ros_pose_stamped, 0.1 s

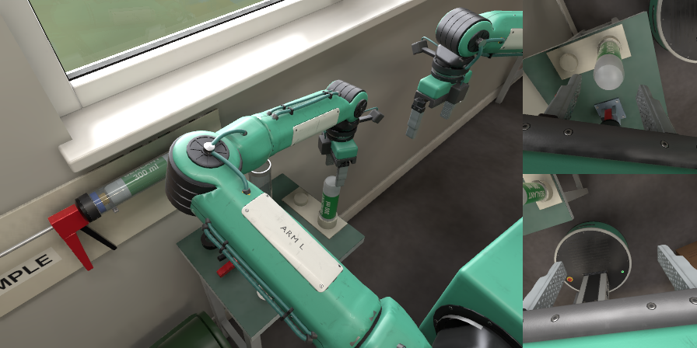R 431 -211 341, 0 1 -100, 0 -100 -1, 110. L 524 -24 220, 0 -1 -100, -92 40 0, 66. Base. Camera 98 443 844, 60 -36 -71, -55 -83 -5
right_pose: {position: {x: 0.4312, y: -0.2114, z: 0.3411}, orientation: {x: -1.000, y: 0.000, z: -0.001, w: 0.004}}
right_gripper: {position: 0.1100}
left_pose: {position: {x: 0.5236, y: -0.0237, z: 0.2201}, orientation: {x: 0.549, y: -0.836, z: 0.003, w: 0.001}}
left_gripper: {position: 0.0662}
base: {forward: 0.0000, left: 0.0000, turn_left: 0.000}

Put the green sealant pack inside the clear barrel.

right_pose: {position: {x: 0.4313, y: -0.2115, z: 0.3410}, orientation: {x: -1.000, y: 0.000, z: -0.001, w: 0.003}}
left_pose: {position: {x: 0.5245, y: -0.0221, z: 0.2043}, orientation: {x: 0.548, y: -0.836, z: 0.003, w: 0.001}}
base: {forward: 0.0001, left: -0.0001, turn_left: 0.000}
